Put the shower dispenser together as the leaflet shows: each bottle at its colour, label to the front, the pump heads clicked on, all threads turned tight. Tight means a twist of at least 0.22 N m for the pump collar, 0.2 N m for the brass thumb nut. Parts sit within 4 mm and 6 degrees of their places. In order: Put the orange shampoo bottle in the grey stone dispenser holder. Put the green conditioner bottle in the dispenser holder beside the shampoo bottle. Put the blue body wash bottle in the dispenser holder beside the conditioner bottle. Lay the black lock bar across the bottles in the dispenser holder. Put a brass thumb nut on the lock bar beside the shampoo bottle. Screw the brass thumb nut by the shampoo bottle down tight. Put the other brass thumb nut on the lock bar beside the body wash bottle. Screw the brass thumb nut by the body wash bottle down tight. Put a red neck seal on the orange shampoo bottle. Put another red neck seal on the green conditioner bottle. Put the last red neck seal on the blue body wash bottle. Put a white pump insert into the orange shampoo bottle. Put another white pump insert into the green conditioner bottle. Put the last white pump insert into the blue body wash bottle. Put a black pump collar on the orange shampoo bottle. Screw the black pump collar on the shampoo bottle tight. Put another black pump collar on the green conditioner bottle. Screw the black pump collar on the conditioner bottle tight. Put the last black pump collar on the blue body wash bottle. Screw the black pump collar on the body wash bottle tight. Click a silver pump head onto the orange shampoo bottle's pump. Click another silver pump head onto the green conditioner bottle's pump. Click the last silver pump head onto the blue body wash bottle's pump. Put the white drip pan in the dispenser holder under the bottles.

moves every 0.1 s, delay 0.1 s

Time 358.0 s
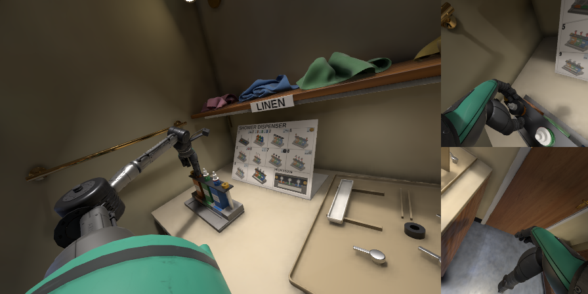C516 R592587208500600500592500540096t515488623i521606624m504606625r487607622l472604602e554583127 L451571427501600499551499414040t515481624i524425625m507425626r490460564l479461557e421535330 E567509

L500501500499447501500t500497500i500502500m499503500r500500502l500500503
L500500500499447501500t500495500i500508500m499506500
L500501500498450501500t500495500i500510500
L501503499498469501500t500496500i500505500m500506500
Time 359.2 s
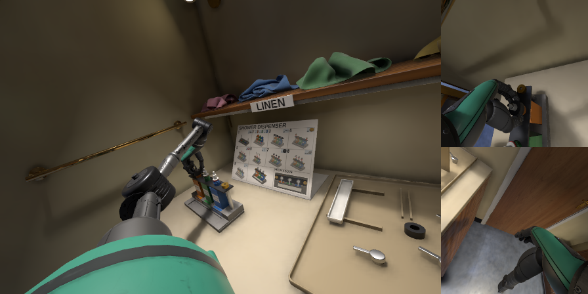C516 R592587208500600500592500540096t515488623i521606624m504606625r487607622l472604602e554583127 L451571427500600499593500464026t516474624i524433625m506432625r490460561l479460555e441541342 E567509

L500500499501544499500t500486496l500500498e451483474
L500500498500550499500r500499497l500499498
L500500498500551499500
L500499499501551499500l500499498
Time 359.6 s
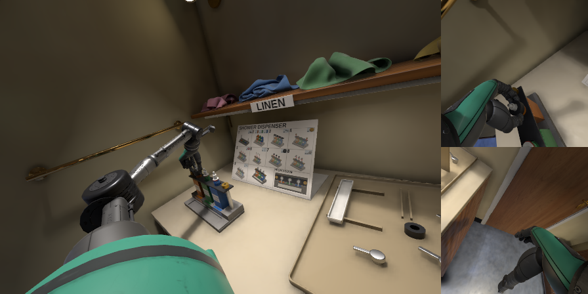C516 R592587208500600500592500540096t515488623i521606624m504606625r487607622l472604602e554583127 L451571427499600499545499411026t516473624i524433625m506432625r490459558l479459553e424535332 E567509

L500499499501551498500r499499498
L500499499501551498500
L500499499501551499500e491514494
L500498499501552499500t499487497r500498499l500499499
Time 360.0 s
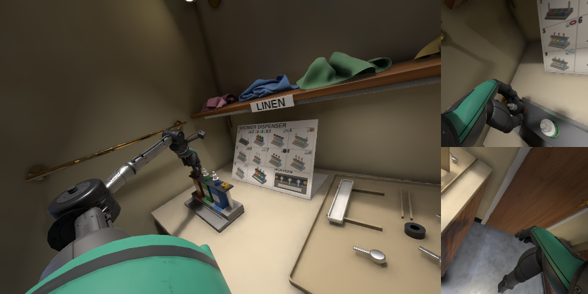C516 R592587208500600500592500540096t515488623i521606624m504606625r487607622l472604602e554583127 L451572427499600498485498401026t516473624i524433625m506431625r490459556l478459551e416537326 E567509

L500498500501552499500
L500498500501551498500
L500498500501542498500t500493498i499504499m500504498r500501500
L501498500501526499500t500499500i500499500m500499500l500501501
